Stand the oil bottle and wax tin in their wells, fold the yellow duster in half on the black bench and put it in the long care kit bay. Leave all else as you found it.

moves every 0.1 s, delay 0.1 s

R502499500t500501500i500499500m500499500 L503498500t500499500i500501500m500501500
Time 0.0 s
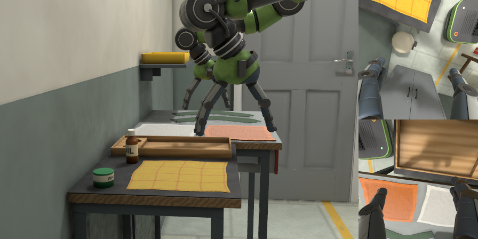C511 R520558600500600500401500486126t500425646i512574647m488574647e585472595 L526546452500600500599500514126t500575645i512426647m488426647e587457467

R500498498500501501500t500509500i500491500m500491500 L502499500500499501500t500491500i500509500m500509500
R497497496500502502500t500512500i500488500m500488500 L502500499499498502500t500488500i500512500m500512500
R492495491501505505500t500511500i500489500m500489500 L502503496499494504500t500489500i500511500m500511500
R487494485502508508500t500510499i500490499m500490499 L501506493498491507500t500489500i500511500m500511500
R482491479502512511500t500511500i500489500m500489500 L501508490498487509500t500489500i500511500m500511500
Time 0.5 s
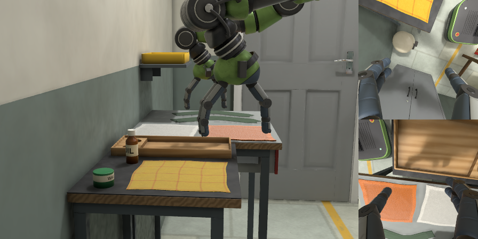C511 R519557599498600500401498488108t500437646i512562647m488562647e585472594 L525547452498600499599502516109t500564646i512438647m488438647e588459467

R479489474501515513500t500511500i500489500m500489500 L501508489497484511500t500489500i500511500m500511500
R479487471500517514500t500512500i500488500m500488500 L503507488497483511500t500489500i500511500m500511500
R479485470499517514500t500503500i500498500m500498500 L505506489497482512500t500489500i500510500m500510500
R481483468498517513500t500514500i500490500m500490500 L508503490498482512500t500496500i500503500m500503500
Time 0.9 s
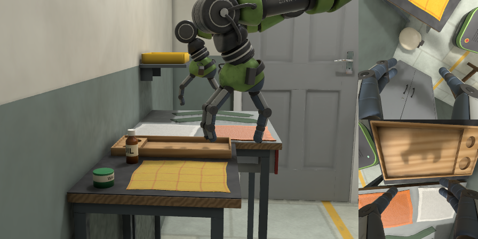C511 R511554591484599504401484504082t500450646i512549647m488549647e587474591 L525550448488599495594513533083t500551646i512451647m488451647e596467466

R483482468497518512500t500502500i500499500m500499500 L510501491499481511500t500485498i500511499m500511499
R486481466496519511500t500513498i500489499m500489499 L513498491500481511500t500497500i500502500m500502500
R487480466495519510500t500498500i500500499m500500499 L515496492500481510500t500486498i500512499m500512499
R490479464494519509500t500497500i500501500m500501500 L518494494500481510500t500505500i500498500m500498500
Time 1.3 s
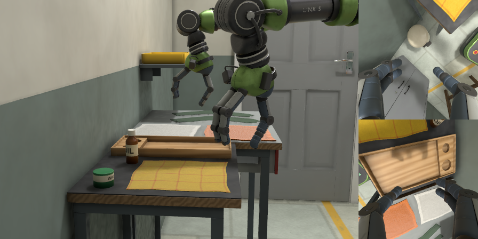C511 R505548580471596506408471526067t500458646i512543647m488543647e590476588 L527551444476597489581526552062t500538645i512460646m488460646e608476467

R493478464493519508500 L521492495501481509500
R496476463491519506500 L524490497502481509500
R499475462490519505500 L527487498503481509500
R502475461489519504500 L530484500503480509500
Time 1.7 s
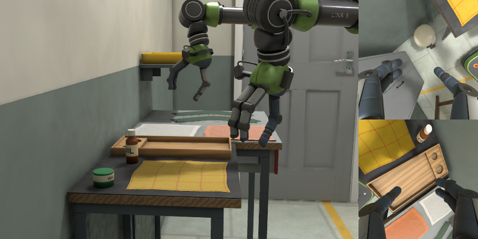C511 R501541567464593507420465548070t500456646i512543647m488543647e593478585 L534548442469594484564534569066t500542645i512459646m488459646e621484469

R505475459488519503500 L533481503504480508500
R508473458487519501500 L536478505504481508500
R511472458486518500500 L539475508505481508500
R514472458485518498500 L542471510506481507500
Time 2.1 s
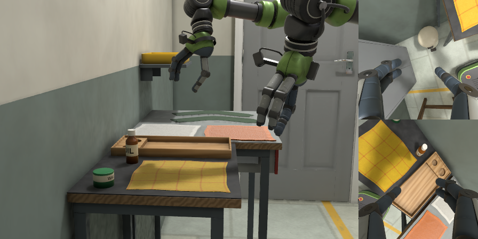C511 R502532553462592503434470570071t500455646i512543647m488543647e597480582 L544542442464591480542536583068t500543645i512458646m488458646e637490473

R517471457485517497500 L545468513507481507500
R519471458485516495500 L545467515507482506500
R521473461485514494500 L543469516507484505500
R518477469487511495500 L535474514506488504500
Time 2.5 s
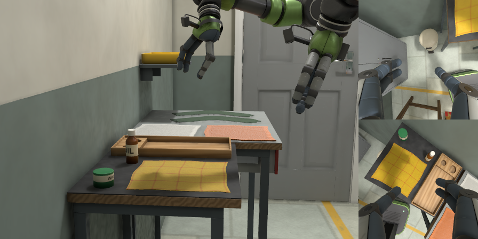C511 R507522538465593495450486585071t500455646i512543647m488543647e600482580 L559532446461589478520532593068t500543645i512458646m488458646e653493480

R514483477491507496500 L525482510504492503500
R508490487495504498500 L514489506
L506495504501498500500
hold
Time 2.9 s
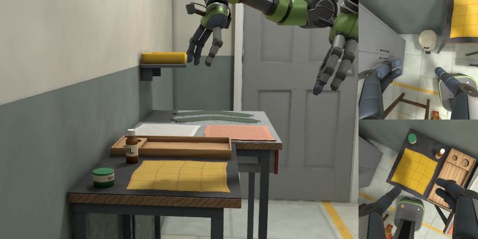C511 R512516528468594487459499591071t500455646i512543647m488543647e603482579 L568525450460589478507527596068t500543645i512458646m488458646e663493485

hold
hold
hold
hold
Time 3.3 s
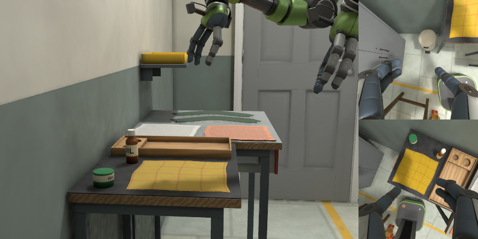C511 R512516528469594487460499592071t500455646i512543647m488543647e603483579 L569524450460589478507526596068t500543645i512458646m488458646e663493485

R502499501 L502499500
R502499501 L502499500
R502499501
L502499501
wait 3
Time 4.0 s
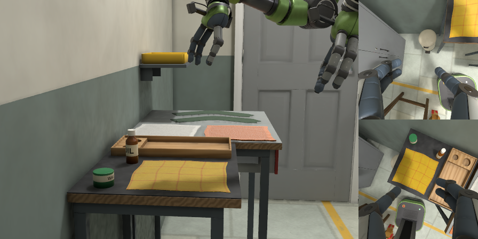C511 R513516528469594487460499591071t500455646i512543647m488543647e603483579 L569524450460589478507526596068t500543645i512458646m488458646e663493485

B501501499
B506504494
R501499500 B516510486
B528518477
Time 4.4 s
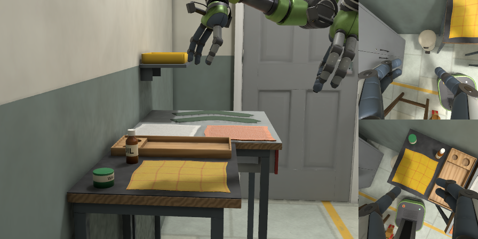C511 R512515529468594487461499592071t500455646i512543647m488543647e603483578 L567524451460589479508527596068t500543645i512458646m488458646e662493485

B538524468
R495503496500500499500 B546528462
B551531457
B554533455
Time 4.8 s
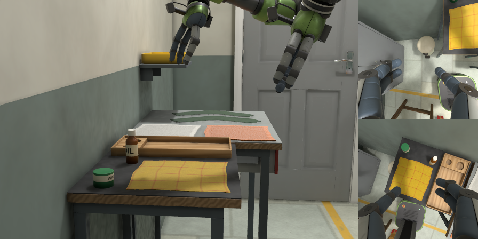C511 R496516532467594490470500595071t500455646i512543647m488543647e593483573 L544524449458589483517527595068t500543645i512458646m488458646e644493475

B554533454
B551531457
B545527461
R504498502 B538523468
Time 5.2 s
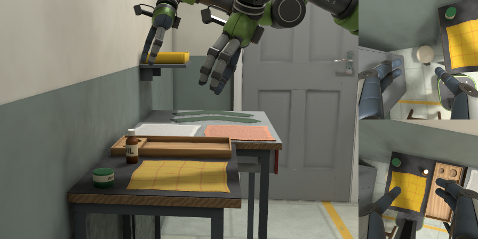C511 R475516538467594494482500598071t500455646i512543647m488543647e577483567 L511525450457589488529526592068t500543645i512458646m488458646e615493463

B529518475
B518512484
hold
hold
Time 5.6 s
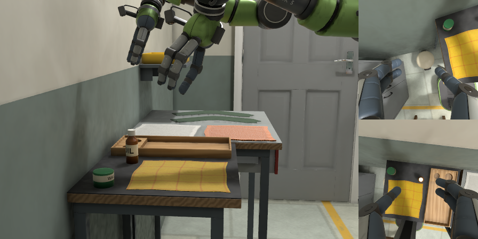C511 R465516543467594496489500599071t500455646i512543647m488543647e568483565 L496525452456589491535526590068t500543645i512458646m488458646e598493458

hold
hold
hold
hold
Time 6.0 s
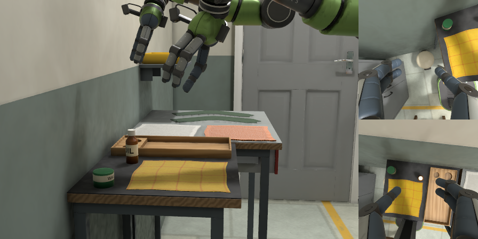C511 R468515544466594496489500599071t500455646i512543647m488543647e568483565 L498524453455589491535527590068t500543645i512458646m488458646e598493458

hold
hold
hold
hold
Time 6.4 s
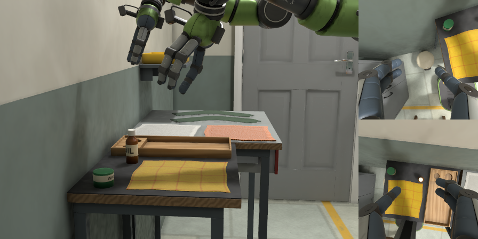C511 R466516543467594496489500599071t500455646i512543647m488543647e567483565 L496524452456589491535526590068t500543645i512458646m488458646e597493458

hold
hold
hold
R500501500 L500501500
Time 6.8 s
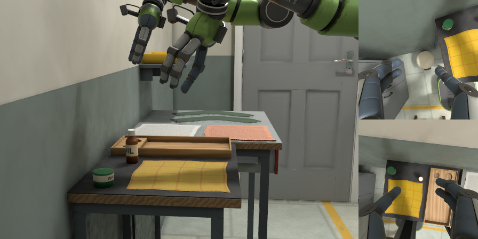C511 R466516543466594496489500599071t500455646i512543647m488543647e567483565 L497524453456589491535527590068t500543645i512458646m488458646e597493458

R501505500e499506500 L501505500e499506500
R502512500e500513500 L502512500e499513500
R503519500e499521500 L502519500e499521500
R502525500e499524500 L502525500e499525500
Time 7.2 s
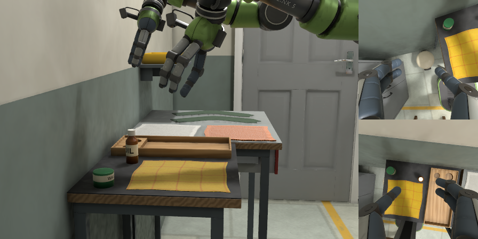C511 R466518543466594496489500599071t500455646i512543647m488543647e567484565 L497527452456589491535526590068t500543645i512458646m488458646e597495458

R501531500e500526500 L501531500e500526500
R500531500e500526500 L501531500e500526500
R501528501e499526500 L501528501e500526500
R501525501e499526500 L501525501e499526500
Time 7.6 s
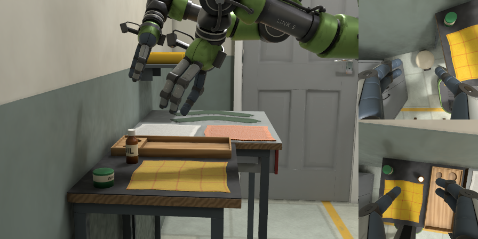C511 R466529543466594496489500599071t500455646i512543647m488543647e568493565 L497537452456589491535526590068t500543645i512458646m488458646e598503458

R502525501e499526500 L501525501e499526500
R501525500e499525500 L501525500e499526500
R501526500e499525500 L501526500e499526500
R501524500e499525500 L501524500e499526500
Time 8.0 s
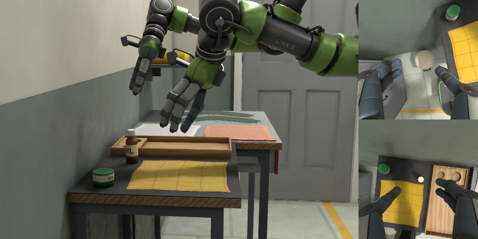C511 R466538543466594496489500599071t500455646i512543647m488543647e568502565 L497546452456589491535527590068t500543645i512458646m488458646e598512458

R501524500e499525500 L501524500e499526500
R501523500e499525500 L501524500e499526500
R501525500e499525500 L501525500e499526500
R501525500e499525500 L501525500e499526500
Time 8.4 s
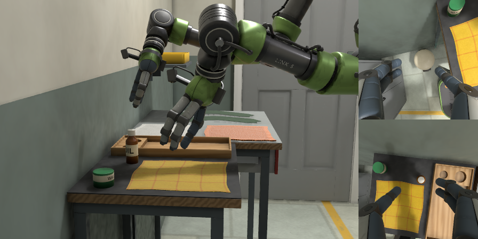C511 R466547543466594496489500599071t500455646i512543647m488543647e568511565 L497555452456589491535527590068t500543645i512458646m488458646e598521458

R501525500e499525500 L501525500e499526500
R501525500e499525500 L501525500e499526500
R501523500e499525500 L501523501e499526500
R501519500e498525500 L501519501e498526499
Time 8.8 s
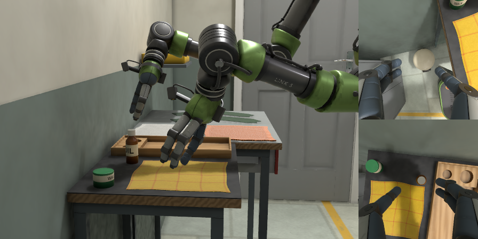C511 R466555543466594496489500599071t500455646i512543647m488543647e568520565 L497564452456589491535527590068t500543645i512458646m488458646e598530458

R501512501e498518500 L501512501e497519499
hold
L501501500
hold
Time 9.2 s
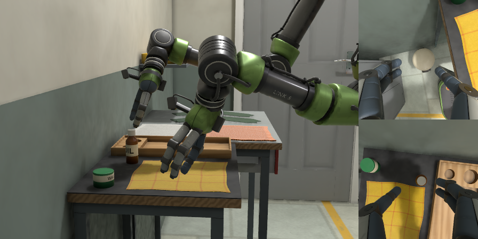C511 R466560543466594496489500599071t500455646i512543647m488543647e567527565 L497568453456589491535526590068t500543645i512458646m488458646e597537458

R502500500
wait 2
R497505501t500505500i500495500m500495500
R494511502
R490524504t500505500i500495500m500495500
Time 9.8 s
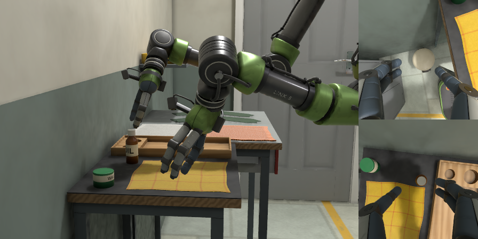C511 R466560543466594496489500599067t500458646i512541647m488541647e567527565 L497568452456589491535526590068t500543645i512458646m488458646e597537458

R490536504t500505500i500495500m500495500
R493545503500501500500t500505500i500495500m500495500
R497545501t500505500i500495500m500495500
R500536501t500505500i500495500m500495500
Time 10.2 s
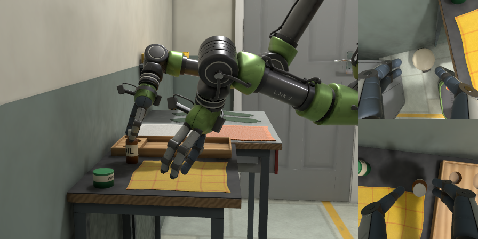C511 R462573544467594496489500599055t500464646i512536647m488536647e566526565 L497568453456589491535526590068t500543645i512458646m488458646e597537458

R501525500500500501500t500505500i500495500m500495500
R501513500t500505500i500495500m500495500
Rt500505500i500495500m500495500
Rt500505500i500495500m500495500
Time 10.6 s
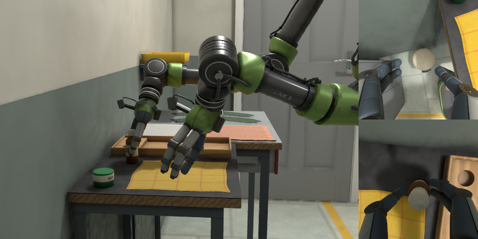C511 R462581544466594497489500599044t500469646i512530647m488530647e566526565 L497568452456589491535526590068t500543645i512458646m488458646e597537458

Rt500505500i500494500m500494500
Rt500505500i500494500m500494500
Rt500505500i500494500m500494500
Rt500505500i500494500m500500499
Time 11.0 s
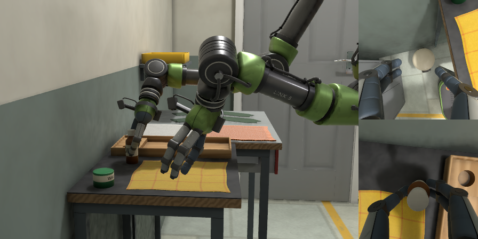C511 R462582544466594497489500599032t500475646i512524647m488524647e566526565 L497568453456589491535526590068t500543645i512458646m488458646e597537458

R501498501t500502499i500499499m500498499
R501493501t500508497i500494498m500493498
R501485503t500515494i500489496m500487496
R499474511t500517494i500487496m500486496
